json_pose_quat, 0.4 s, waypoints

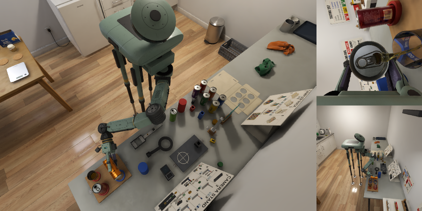R 486 -626 148, 88 -41 -23, -13 26 -96, 51. Base. Camera 792 -505 1167, -39 31 -87, 64 77 -1
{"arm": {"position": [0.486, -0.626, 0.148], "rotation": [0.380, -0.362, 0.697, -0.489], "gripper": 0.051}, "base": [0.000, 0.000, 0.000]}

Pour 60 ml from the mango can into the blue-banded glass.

{"arm": {"position": [0.485, -0.626, 0.151], "rotation": [0.390, -0.355, 0.691, -0.495], "gripper": 0.047}}
